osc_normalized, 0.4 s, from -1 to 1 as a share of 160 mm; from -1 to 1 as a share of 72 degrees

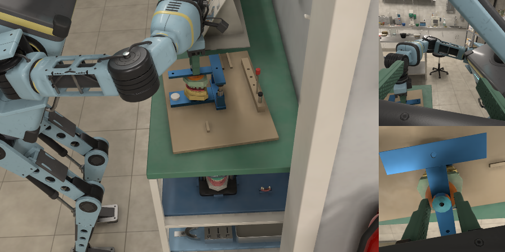R 506 -84 136, 0 -1 -100, 15 -99 1, 36. L 371 193 449, -14 -99 -7, -97 15 -18, 110. Camera 514 -1193 990, -3 71 -70, 100 -3 -6

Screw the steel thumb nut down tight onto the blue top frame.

[0.000, 0.002, -0.001, 0.000, 0.000, -0.008, 0.95, 0.000, 0.000, 0.000, 0.000, 0.000, 0.000, -1.00]
